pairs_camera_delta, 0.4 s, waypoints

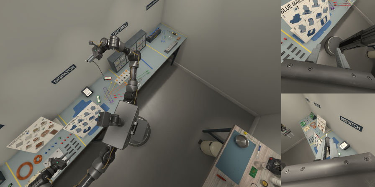R -438 -288 928, -79 52 32, -39 -83 40, 11. L -647 552 979, 27 -30 92, 96 18 -22, 44. Base. Camera 1512, -2 -35 -94

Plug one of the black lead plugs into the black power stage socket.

R: position x=+3 y=+14 z=-6 rotation rx=+0.0 ry=+0.0 rz=-1.3 grip=-10 | L: position x=+0 y=+0 z=+0 grip=-1 | base forward=+0 left=+0 turn_left=+0.0
